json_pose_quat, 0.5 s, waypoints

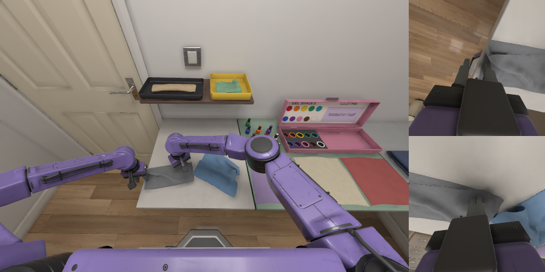R 471 119 15, 0 0 -100, 58 -81 1, 0. L 404 313 15, 0 0 -100, 17 -99 0, 34. Base. Head 0 50. Camera 126 0 680, 64 0 -76, 0 -100 0
{"right": {"position": [0.471, 0.119, 0.015], "rotation": [0.003, 0.953, 0.304, 0.002], "gripper": 0.000}, "left": {"position": [0.404, 0.313, 0.015], "rotation": [0.002, 0.996, 0.085, 0.002], "gripper": 0.034}, "base": [0.000, 0.000, 0.000], "head": [-0.001, 0.872]}

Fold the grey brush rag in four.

{"right": {"position": [0.471, 0.101, 0.015], "rotation": [0.003, 0.953, 0.304, 0.000], "gripper": 0.005}, "left": {"position": [0.404, 0.313, 0.013], "rotation": [0.001, 0.996, 0.085, 0.001], "gripper": 0.035}}
